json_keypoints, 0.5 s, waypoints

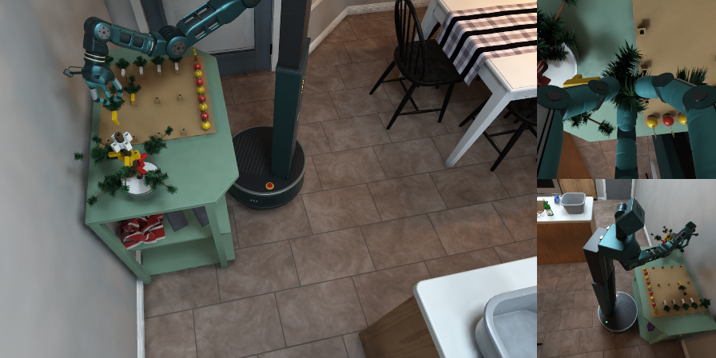R 451 496 1124, 1 -2 -100, -22 -98 1, 18, tips 0 -16 153, 15 9 152, -15 9 152. Base. Camera -280 1257 2048, 10 -52 -85, -97 -23 2
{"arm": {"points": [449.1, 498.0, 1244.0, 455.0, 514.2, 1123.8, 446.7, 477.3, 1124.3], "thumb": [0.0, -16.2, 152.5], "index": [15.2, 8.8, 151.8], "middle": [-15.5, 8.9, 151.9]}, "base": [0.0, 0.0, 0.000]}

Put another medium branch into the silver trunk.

{"arm": {"points": [367.1, 559.8, 1244.6, 380.1, 578.6, 1126.2, 375.1, 555.8, 1124.4], "thumb": [0.0, -2.3, 145.6], "index": [0.9, 0.4, 143.5], "middle": [-0.5, -2.1, 142.1]}}
